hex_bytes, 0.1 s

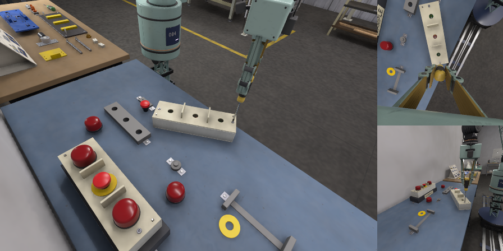R 206 332 498, 0 100 0, 49 0 87, 30. Base. Camera 569, 6 74 68, 100 -8 0

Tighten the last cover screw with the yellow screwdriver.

7FC7F880280080160DE23800800800
